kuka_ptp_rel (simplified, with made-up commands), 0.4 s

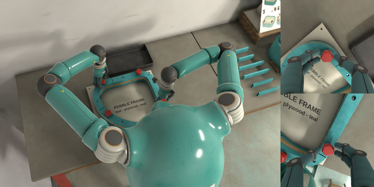R joints 80 50 -71 136 -100 91 -16, 281 -97 101, 0 0 -100, 48 -88 0, 36, tips 0 -27 146, 12 27 147, -12 26 147. L joints 98 55 -93 95 -83 71 18, 494 164 100, 0 0 -100, 76 -64 1, 36, tips 0 27 146, 12 -26 147, -12 -26 147. Torso joints 474. Base. Camera -313 289 1325, 47 -20 -86, -33 -94 4

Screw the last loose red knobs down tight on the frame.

R: PTP_REL {A1 3.21, A2 0.85, A3 -3.29, A4 0.29, A5 0.73, A6 -2.86, A7 -49.91}
R: GRIP(36.7)
L: PTP_REL {A1 2.06, A2 0.03, A3 -2.83, A4 0.03, A5 1.39, A6 -1.55, A7 50.48}
L: GRIP(36.6)
